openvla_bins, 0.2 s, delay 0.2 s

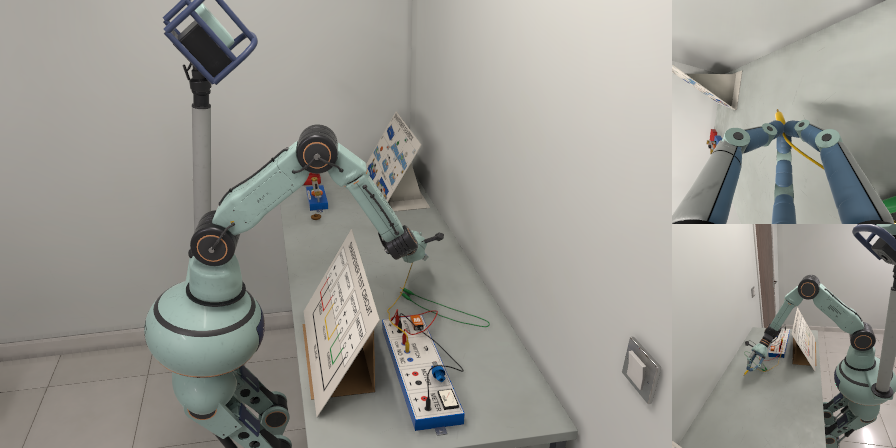R 254 78 1868, 31 11 94, -21 98 -5, 1, tips 0 -9 147, 7 5 147, -7 4 146. Base. Camera 1054, -4 -88 -47

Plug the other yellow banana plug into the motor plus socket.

107 110 108 120 128 143 0 128 128 128 128 128 128 128 128 128 128 128 128
